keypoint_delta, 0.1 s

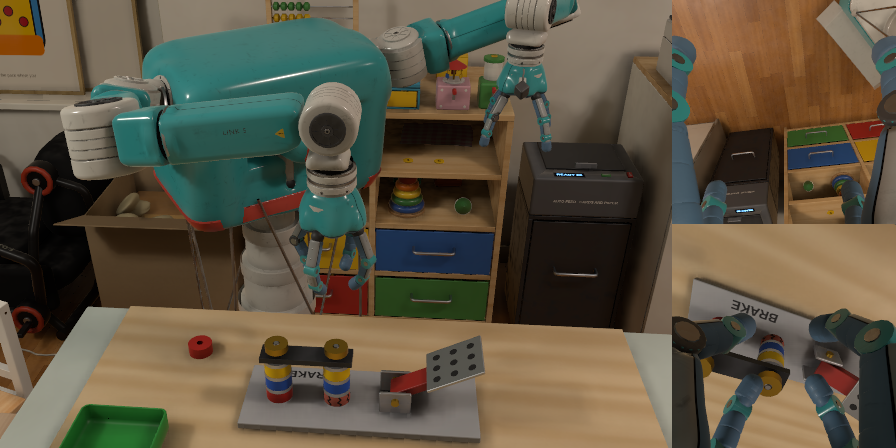R -12 522 781, 0 100 1, 87 1 -50, 49, tips 0 -32 123, 30 0 123, 0 30 123, -30 0 123. L 311 502 1195, 0 100 0, -86 0 -52, 126, tips 0 73 123, 73 0 123, 0 -73 123, -73 0 123. Camera 684, -1 50 87, 100 2 0

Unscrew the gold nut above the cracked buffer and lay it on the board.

R497505451513500503488499495t500502500i499500500m500499500r501500500 L500500500500500500500500501
